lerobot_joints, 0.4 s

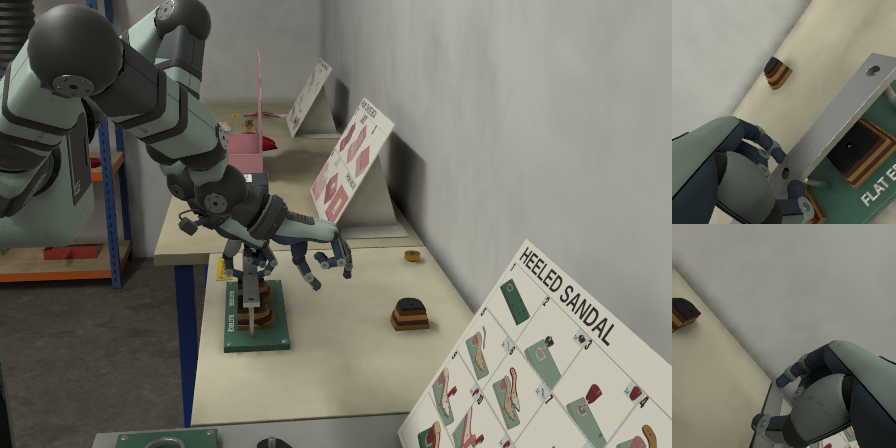R joints 144 43 26 132 34 39 -22, 509 -233 161, 33 -1 -95, 95 0 33, 20, tips 12 17 104, 13 62 105, 5 36 62, -9 34 56. L joints 131 -14 53 125 56 18 41, 398 -6 72, 1 2 -100, -100 2 -1, 13, tips 15 -21 91, 15 -55 92, 5 -38 53, -9 -36 47. Torso joints 691. Base. Camera 392 -1196 553, 12 94 -31, 99 -13 1
{"right_j1.pos": 144.2, "right_j2.pos": 43.0, "right_j3.pos": 26.4, "right_j4.pos": 132.2, "right_j5.pos": 33.6, "right_j6.pos": 39.0, "right_j7.pos": -21.9, "right_grip.pos": 25, "right_thumb_x.pos": 12.5, "right_thumb_y.pos": 16.6, "right_thumb_z.pos": 104.4, "right_index_x.pos": 12.7, "right_index_y.pos": 62.1, "right_index_z.pos": 105.2, "right_middle_x.pos": 5.4, "right_middle_y.pos": 36.4, "right_middle_z.pos": 62.2, "right_ring_x.pos": -8.6, "right_ring_y.pos": 34.1, "right_ring_z.pos": 55.6, "left_j1.pos": 130.9, "left_j2.pos": -13.9, "left_j3.pos": 52.7, "left_j4.pos": 125.2, "left_j5.pos": 55.9, "left_j6.pos": 18.0, "left_j7.pos": 41.1, "left_grip.pos": 16, "left_thumb_x.pos": 14.6, "left_thumb_y.pos": -21.4, "left_thumb_z.pos": 91.1, "left_index_x.pos": 14.7, "left_index_y.pos": -55.2, "left_index_z.pos": 92.3, "left_middle_x.pos": 5.3, "left_middle_y.pos": -38.0, "left_middle_z.pos": 52.6, "left_ring_x.pos": -8.6, "left_ring_y.pos": -35.5, "left_ring_z.pos": 46.6, "t1.pos": 691.0, "forward.pos": 0.0, "left.pos": 0.0, "turn_left.pos": 0.0}

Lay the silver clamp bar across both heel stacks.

{"right_j1.pos": 144.2, "right_j2.pos": 43.0, "right_j3.pos": 26.4, "right_j4.pos": 132.2, "right_j5.pos": 33.5, "right_j6.pos": 39.0, "right_j7.pos": -21.9, "right_grip.pos": 25, "right_thumb_x.pos": 11.9, "right_thumb_y.pos": 16.6, "right_thumb_z.pos": 104.5, "right_index_x.pos": 12.5, "right_index_y.pos": 61.6, "right_index_z.pos": 104.8, "right_middle_x.pos": 5.4, "right_middle_y.pos": 36.5, "right_middle_z.pos": 62.3, "right_ring_x.pos": -8.6, "right_ring_y.pos": 34.1, "right_ring_z.pos": 55.7, "left_j1.pos": 130.3, "left_j2.pos": -13.7, "left_j3.pos": 52.4, "left_j4.pos": 124.7, "left_j5.pos": 55.3, "left_j6.pos": 17.8, "left_j7.pos": 40.3, "left_grip.pos": 0, "left_thumb_x.pos": 15.2, "left_thumb_y.pos": -31.3, "left_thumb_z.pos": 87.1, "left_index_x.pos": 16.4, "left_index_y.pos": -45.4, "left_index_z.pos": 87.4, "left_middle_x.pos": 5.3, "left_middle_y.pos": -37.6, "left_middle_z.pos": 52.9, "left_ring_x.pos": -8.6, "left_ring_y.pos": -35.1, "left_ring_z.pos": 47.0, "t1.pos": 691.1, "forward.pos": 0.0, "left.pos": -0.1, "turn_left.pos": 0.0}
